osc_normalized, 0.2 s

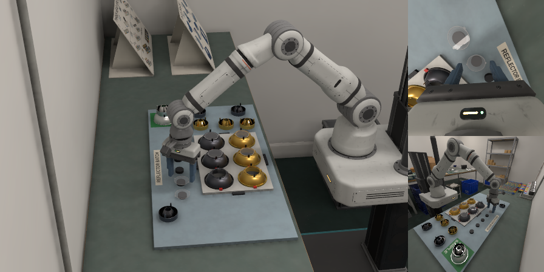R 660 116 45, 0 0 -100, 86 -52 0, 64. Base. Camera 772 1612 1166, -10 -83 -54, -99 12 0

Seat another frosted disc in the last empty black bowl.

[0.000, -0.004, -0.047, 0.000, 0.000, 0.000, -0.17, 0.000, 0.000, 0.000]
